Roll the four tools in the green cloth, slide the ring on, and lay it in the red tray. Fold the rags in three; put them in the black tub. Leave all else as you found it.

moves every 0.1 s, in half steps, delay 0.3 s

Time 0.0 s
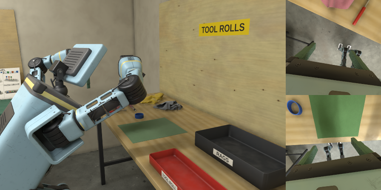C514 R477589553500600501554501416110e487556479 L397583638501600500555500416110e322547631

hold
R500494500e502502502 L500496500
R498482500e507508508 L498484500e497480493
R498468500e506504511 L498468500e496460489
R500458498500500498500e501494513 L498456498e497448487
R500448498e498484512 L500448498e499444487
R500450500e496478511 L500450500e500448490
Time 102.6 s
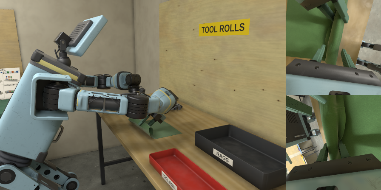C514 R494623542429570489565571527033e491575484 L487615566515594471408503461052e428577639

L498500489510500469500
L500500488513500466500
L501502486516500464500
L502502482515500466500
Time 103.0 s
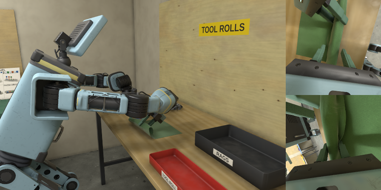C514 R494623542429570489565571527033e491574484 L487615564541589480413531462052e426576642

L504504482515500468500
L506504483514500470500
L506506483512500474500
L505508485508500479500
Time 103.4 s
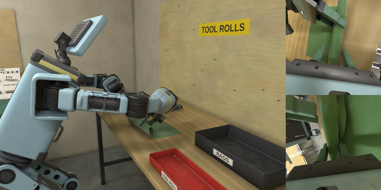C514 R494623542429570489565571527033e491574484 L487616561560579488422553466052e427577640

L505508485507500485500
L511510488504500491500
L516514493503500495500e506502489
L519518496503500496500
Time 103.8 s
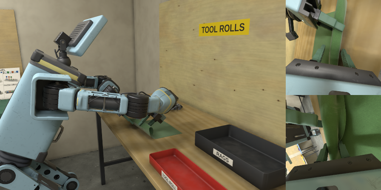C514 R494623542429570489565571527033e491574484 L488617558572569493432567471052e429579635

L521518496501500496500
L519516498
L512510500500500498500
L506506499
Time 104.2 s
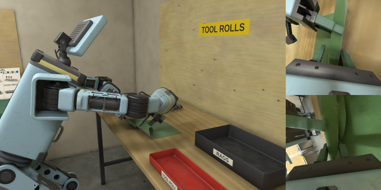C514 R494623542429570489565571527033e491574484 L492621556574567495435570472052e430581633

hold
L500500500
hold
hold
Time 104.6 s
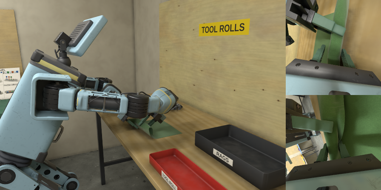C514 R494623542429570489565571527033e491574484 L494622556575566495435571472052e431582632

hold
hold
R500500500500500500506
hold
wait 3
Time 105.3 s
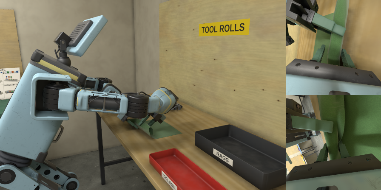C514 R494623542429570489565571527033e491574484 L494622556575566495435571472052e431581632

L500500500500500500496
hold
L500500500500500500496
hold
L500500500500500500496
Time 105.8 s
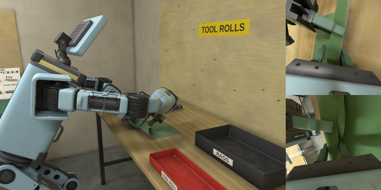C514 R494623542429570489565571527033e491574484 L494622556575566495435571472048e431581632

hold
L502498500500500500496
hold
L502498500500500498496
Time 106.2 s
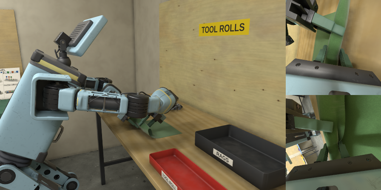C514 R494623542429570489565571527033e491574484 L494622556575566495435571472041e430582632

R498500500
L500500500500500500496
hold
L502500500500500498496
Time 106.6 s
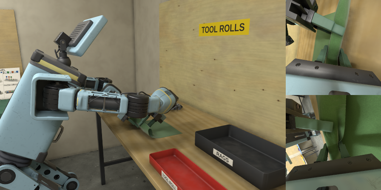C514 R494622542429570489565570527033e491574484 L494622556575566495435571473036e430581633

hold
hold
hold
hold
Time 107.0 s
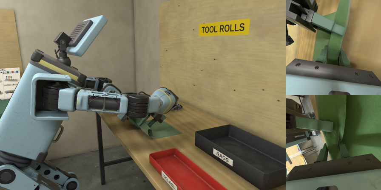C514 R494623542429570489566570527033e491574484 L494622556575566495435571473034e431581633

hold
hold
hold
hold
